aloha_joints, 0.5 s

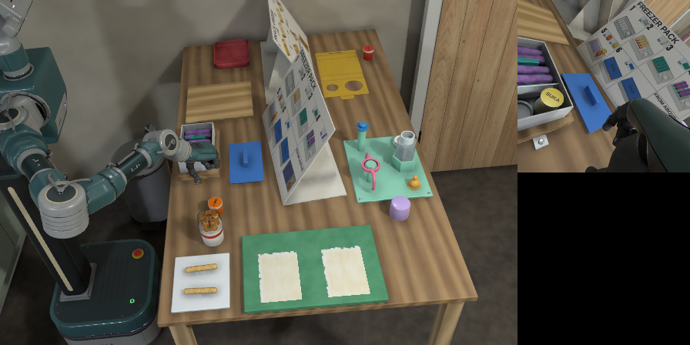R joints 93 61 -105 120 61 -43 36, 510 -120 903, 7 3 -100, 82 57 7, 35, tips 15 12 124, 15 82 125, 6 43 74, -10 40 65, -22 39 59. Torso joints 653. Base. Camera 685 -1245 1995, -2 71 -71, 99 -6 -8
[1.624, 1.070, -1.837, 2.096, 1.058, -0.744, 0.636, 0.37, 0.015, 0.012, 0.124, 0.015, 0.082, 0.125, 0.006, 0.043, 0.074, -0.010, 0.040, 0.065, -0.022, 0.039, 0.059, 0.653, 0.000, 0.000, 0.000]

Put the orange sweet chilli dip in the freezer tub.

[1.619, 1.157, -1.869, 1.882, 1.532, -0.667, -0.041, 0.37, 0.015, 0.012, 0.124, 0.015, 0.081, 0.125, 0.006, 0.043, 0.073, -0.010, 0.040, 0.066, -0.022, 0.040, 0.059, 0.653, 0.000, 0.000, 0.000]
